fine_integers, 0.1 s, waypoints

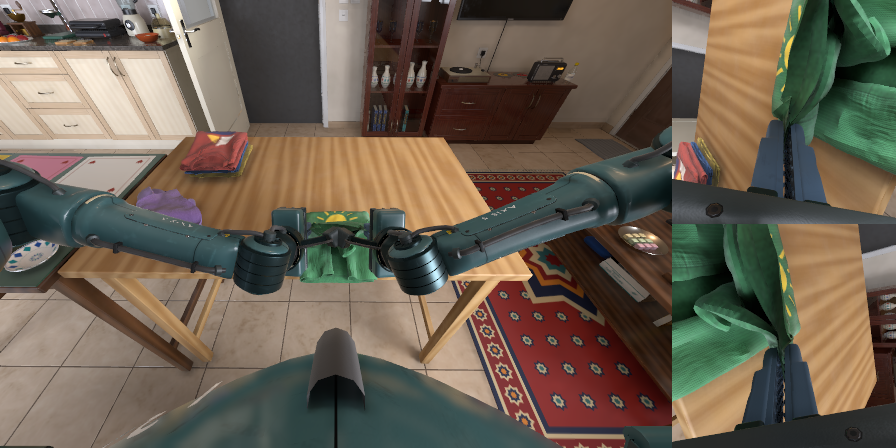R 465 -71 905, 82 15 -56, 56 0 83, 4. L 467 64 906, 82 -14 -55, -56 0 -83, 4. Base. Head 0 45. Camera 111 0 1279, 71 0 -71, 0 -100 0
46500,-7066,90525,16016,17396,10069,388,46748,6373,90610,-16026,17238,-10048,367,0,0,0,-3,7865

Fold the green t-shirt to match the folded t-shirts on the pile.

45693,-7140,89628,16075,17462,9995,136,45946,6369,89752,-16407,17530,-9744,30,75,-2,2,-3,8011
